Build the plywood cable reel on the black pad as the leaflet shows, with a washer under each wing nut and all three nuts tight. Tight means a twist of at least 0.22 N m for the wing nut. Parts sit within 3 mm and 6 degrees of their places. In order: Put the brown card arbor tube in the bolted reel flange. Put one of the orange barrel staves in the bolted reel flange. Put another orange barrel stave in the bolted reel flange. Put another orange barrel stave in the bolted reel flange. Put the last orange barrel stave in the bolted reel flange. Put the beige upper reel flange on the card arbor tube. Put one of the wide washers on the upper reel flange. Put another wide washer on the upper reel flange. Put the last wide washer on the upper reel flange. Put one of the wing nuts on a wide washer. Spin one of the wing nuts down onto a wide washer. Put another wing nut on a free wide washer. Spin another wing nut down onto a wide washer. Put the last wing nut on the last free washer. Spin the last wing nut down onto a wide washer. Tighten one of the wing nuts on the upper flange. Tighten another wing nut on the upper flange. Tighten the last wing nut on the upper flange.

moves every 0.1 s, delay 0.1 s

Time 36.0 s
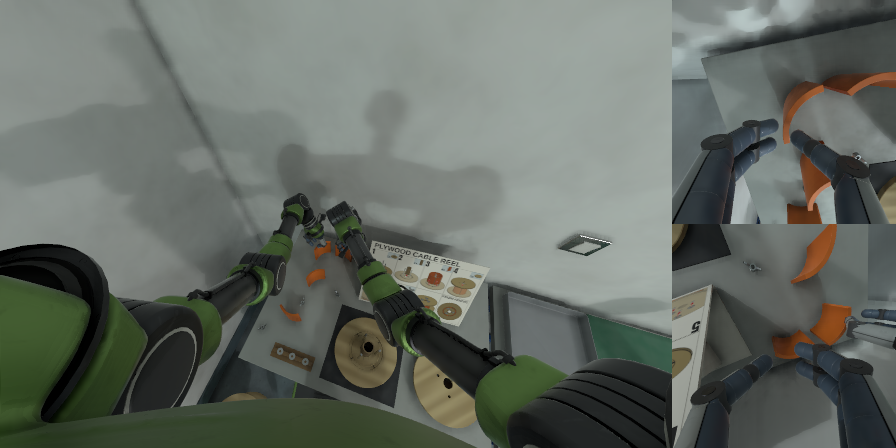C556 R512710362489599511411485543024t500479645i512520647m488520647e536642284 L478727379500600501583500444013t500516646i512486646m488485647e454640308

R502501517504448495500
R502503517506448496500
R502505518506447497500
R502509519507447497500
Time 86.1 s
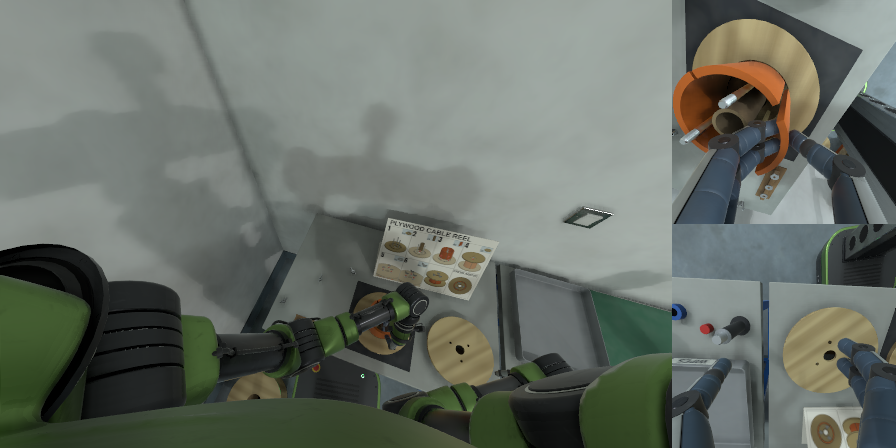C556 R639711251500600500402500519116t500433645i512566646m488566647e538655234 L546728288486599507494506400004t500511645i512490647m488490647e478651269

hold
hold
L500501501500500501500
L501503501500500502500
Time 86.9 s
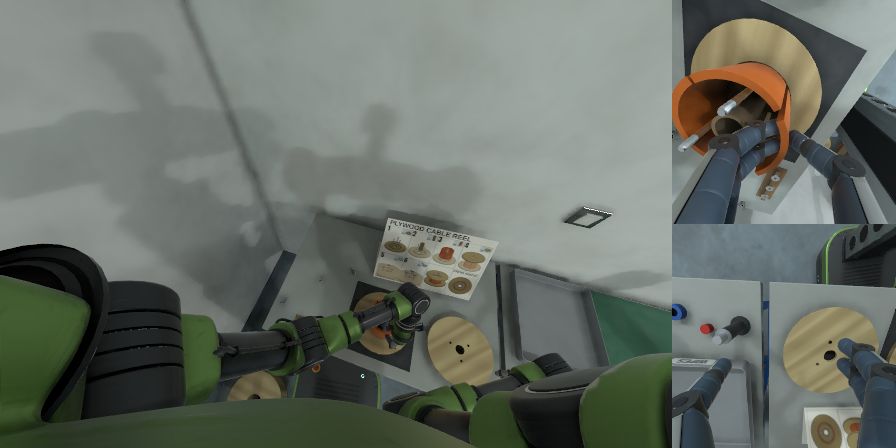C556 R639711251500600500402500519116t500433645i512566646m488566647e538655234 L546730289484599507494506400004t500511645i512490647m488490647e480650270

L499507500
L499506500
L500504500
hold
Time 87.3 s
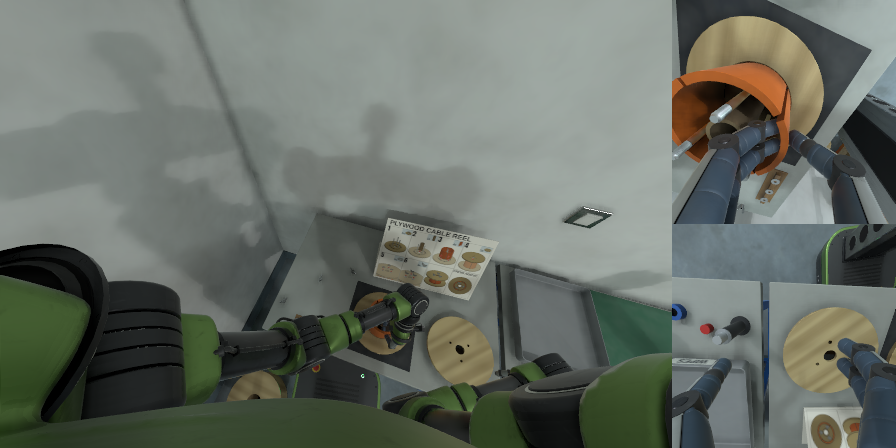C556 R639711251500600500402500519116t500433645i512566646m488566647e538655234 L546732289484599507494506400004t500511645i512490647m488490647e481649270

hold
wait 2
Lt500495498i500504499m500505498
Lt500501500i500501500m500501500
Lt500502500i500498500m500499500
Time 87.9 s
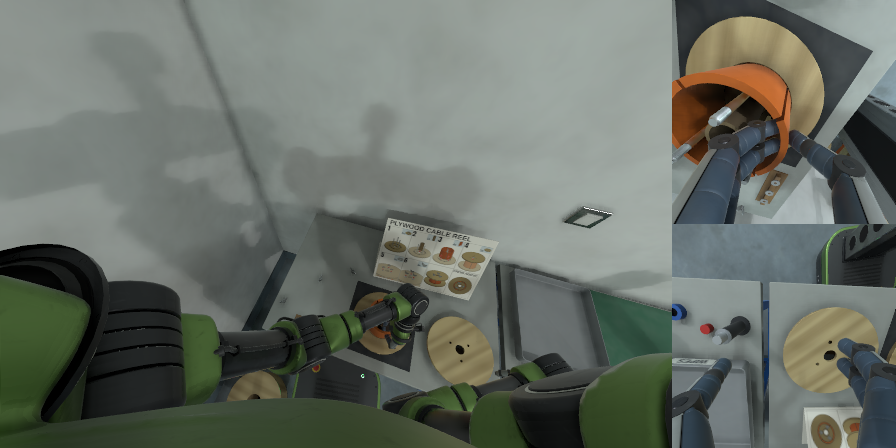C556 R639711251500600500402500519116t500433645i512566646m488566647e538655234 L546733289484599507494506400005t500512645i512490647m488490647e481649270

Lt500503500i500497500m500497500
Lt500503500i500496500m500496500
Lt500507500i500492500m500492500
Lt500505500
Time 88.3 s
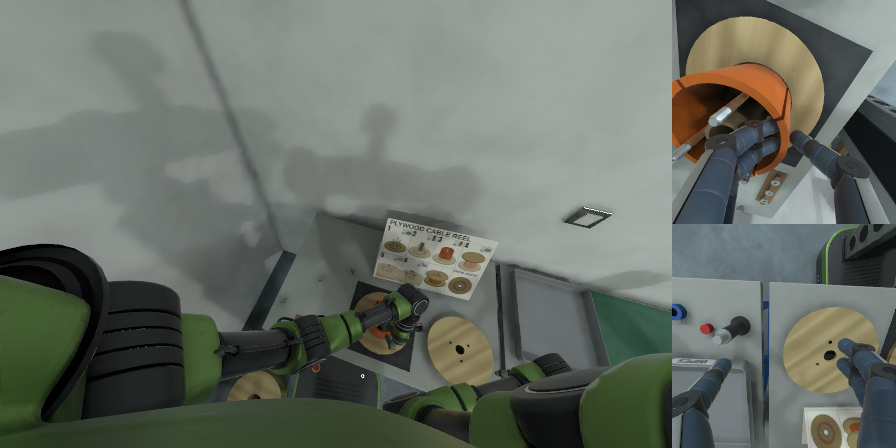C556 R639711251500600500402500519116t500433645i512566646m488566647e538655234 L546733289484599507494506400011t500515645i512487647m488487647e481649270

hold
hold
Lm500499499
R496499502500501500500 L499495499
R491499506500502500500 L499485499
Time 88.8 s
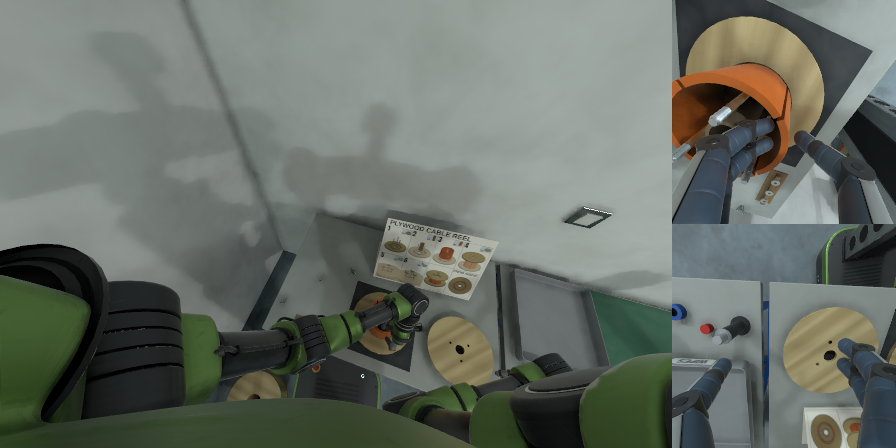C556 R639711251500600500402500519116t500433645i512566646m488566647e538655234 L546733289484599507494506400022t500520645i512481647m488481647e481649270

R480502516500505500500 L495472500
R468505527500508500500 L488459502
R455509539500510500500 L471459504501500496500
R446512547498512499500 L450469507502499491500
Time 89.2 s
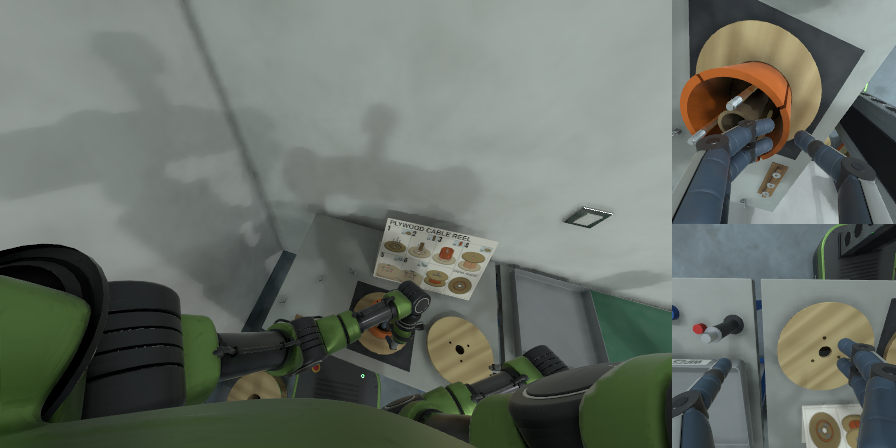C556 R634712256500600500403500524116t500433645i512566646m488566647e536655231 L545725289485599507494506400022t500520645i512481647m488481646e477651269

R441514551499514499500 L431483510504498488500
R439516553501515499500 L420492511505498487500
R442523551502514500500 L416496511506499488500
R448537545502512501500 L416498511507500489500
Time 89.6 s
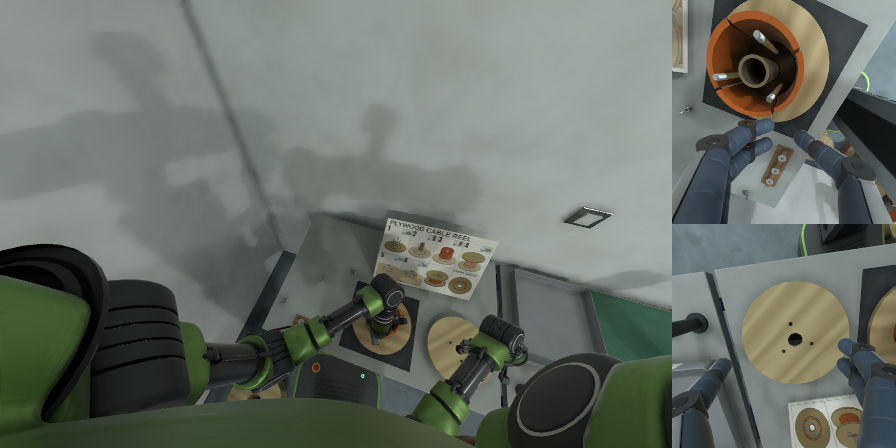C556 R615717274501600499408501539116t500433645i512566646m488566647e539654219 L525718293498599510497510401022t500520645i512481647m488481646e451657258

R461549534501510501500 L417499511508501491500
R476556521 L417500511509503493500
R488552510 L417500511510505496500
R495541504 L417500511511506498500
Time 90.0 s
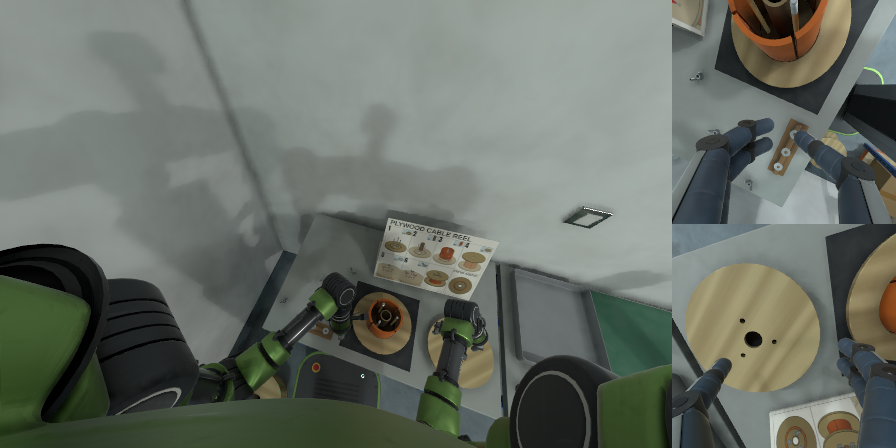C556 R604730284501600500412501548116t500433645i512566646m488566647e546655220 L502717297508598517497517402022t500520645i512481647m488481646e437656245

R498528501501500501500 L419505510510508501500
R499515500 L422515510507509504500
L436532508500510507500
L456551506491508509500
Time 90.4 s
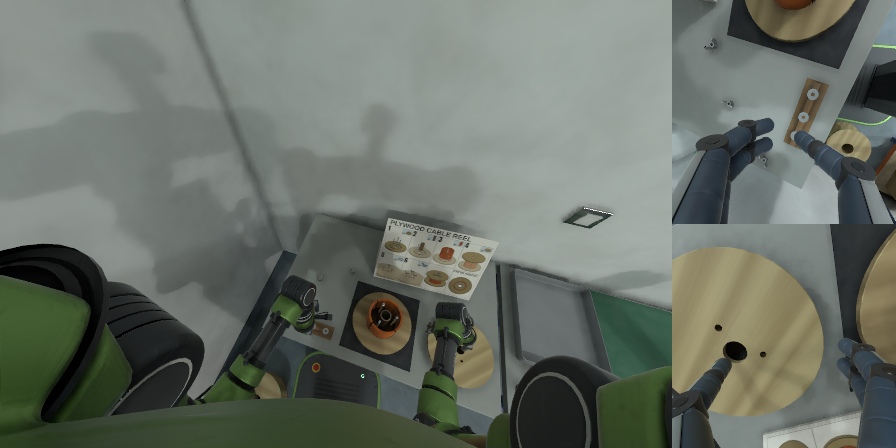C556 R603741286500600500413500549116t500433645i512566646m488566647e548656223 L476719302512596526490527404022t500520645i512481647m488481646e433652228

L475563505484506509500
L489564504481504509500
L495554503483502507500
L498540501487501505500
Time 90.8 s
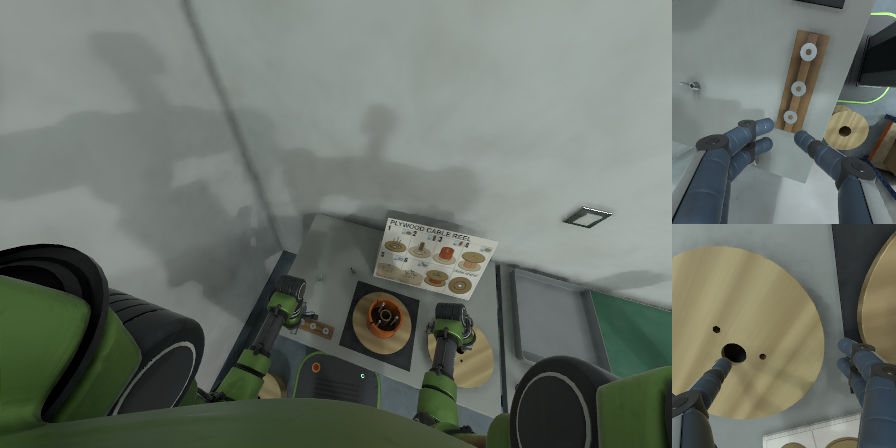C556 R602742286500600500413500549116t500433645i512566646m488566647e548656224 L465736304505599513481513403022t500520645i512481647m488481646e440655235

L499526500492500503500
hold
hold
hold
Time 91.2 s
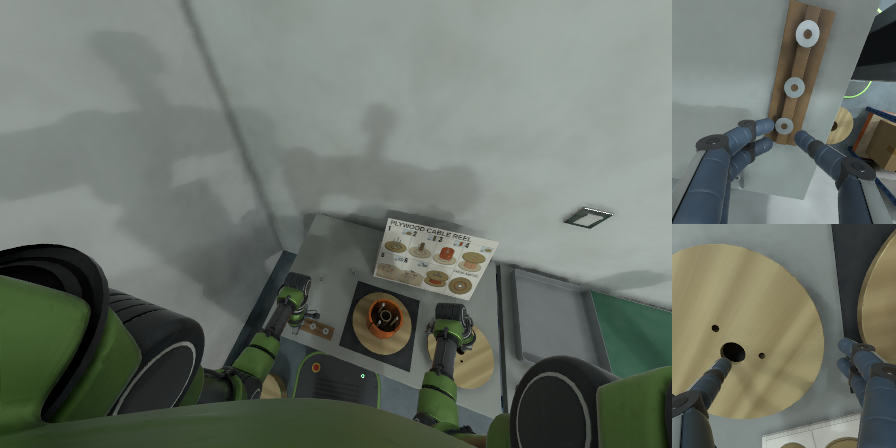C556 R602742285500600500413500549116t500433645i512566646m488566647e548656223 L465747303500600501480501402022t500520645i512481647m488481646e444656245

hold
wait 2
L500500499
L501501499
hold
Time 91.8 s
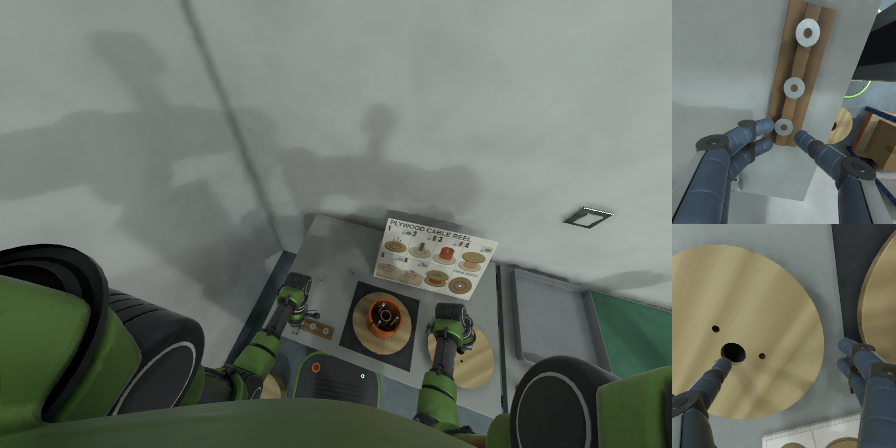C556 R602742285500600500413500549116t500433645i512566646m488566647e548656223 L465748303500600501480501402022t500520645i512481647m488481646e444657245

hold
hold
hold
Lt500508503i500492502m500492503
Lt500526505i500475504m500475505
